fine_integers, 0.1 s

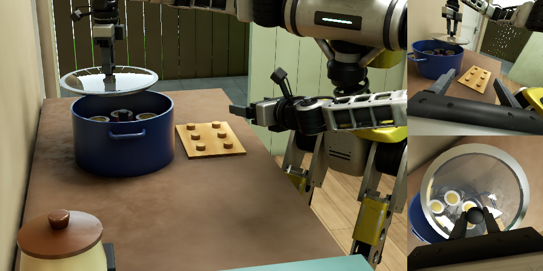R 337 -538 213, 0 1 -100, -82 -58 0, 35. L 304 -104 191, -34 -92 -18, -94 34 0, 88. Base. Camera 1369 592 637, -73 -57 -38, -62 79 0
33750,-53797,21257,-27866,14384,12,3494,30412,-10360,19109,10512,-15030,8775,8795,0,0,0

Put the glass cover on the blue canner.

35057,-51224,21273,-27879,14372,6,2502,30415,-10337,19107,10507,-15026,8779,8795,3,-2,-2
